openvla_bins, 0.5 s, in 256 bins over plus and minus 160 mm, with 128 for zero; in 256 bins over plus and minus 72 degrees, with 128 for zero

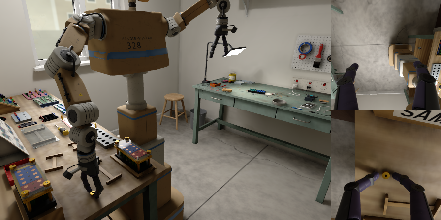R -265 300 757, 0 93 36, -78 -22 58, 29, tips 0 -23 145, 0 23 146. L 290 -300 1119, 0 93 37, -72 26 -65, 126, tips 0 75 146, 0 -74 147. Base. Camera 1371, 0 -93 -36

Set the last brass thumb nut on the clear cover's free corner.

127 128 127 128 128 128 32 128 133 128 128 122 128 128 128 128 128 128 128 255 128 128 128 128 128 128 128 128 128
